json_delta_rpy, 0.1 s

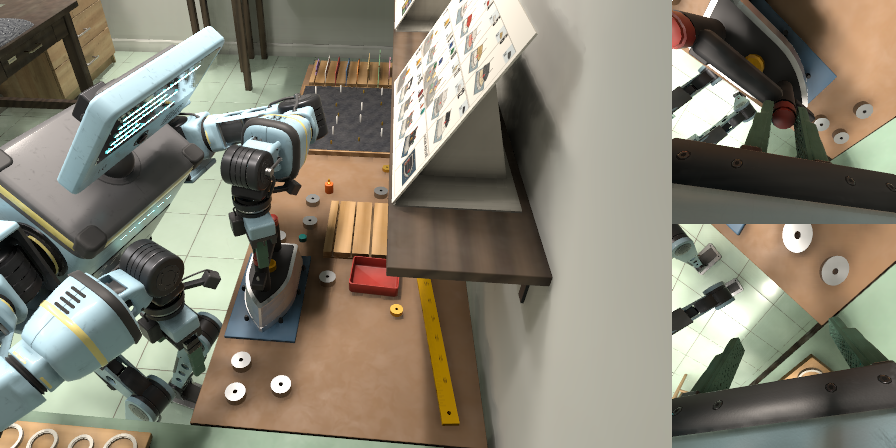R 405 -200 109, -1 0 -100, 95 -30 -1, 97. L 450 19 164, 0 0 -100, 72 -69 0, 25. Base. Camera 882 -586 862, -31 70 -65, 92 40 -1

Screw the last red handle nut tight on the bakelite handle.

{"left": {"position": {"x": -0.1, "y": 0.3, "z": 0.4}, "rotation": {"roll": 0.0, "pitch": 0.0, "yaw": -11.9}, "grip": 0.00}}
